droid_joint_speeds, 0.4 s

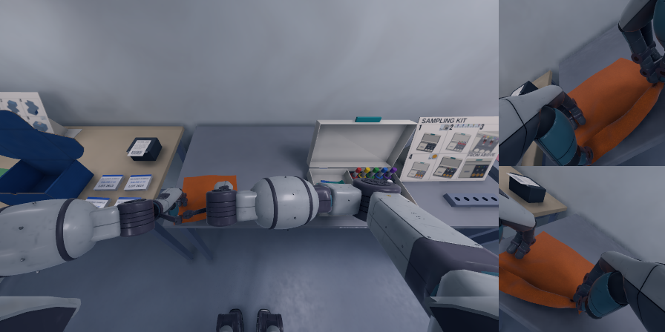R joints 63 23 -89 127 15 -101 89, 445 98 55, 0 0 -100, 100 6 0, 0, tips 21 53 153, 32 62 155, 7 59 154. L joints 59 76 -89 137 12 -63 86, 436 283 25, 1 0 -100, -100 -4 -1, 45, tips 21 -26 153, 30 -91 155, 6 -91 154. Torso joints 546. Base. Head 0 50. Camera 136 0 670, 64 0 -77, 0 -100 0

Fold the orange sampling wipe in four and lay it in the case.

[0.00, 0.00, 0.00, 0.00, 0.00, 0.00, 0.00, 1.00, 0.000, 0.000, 0.000, 0.000, 0.000, 0.000, 0.000, 0.000, 0.000, -0.01, -0.01, 0.00, -0.01, -0.02, 0.01, 0.01, 0.63, 0.000, 0.000, 0.000, 0.000, 0.000, 0.000, 0.000, 0.000, 0.000, 0.000, 0.000, 0.000, 0.000, 0.00, 0.00]
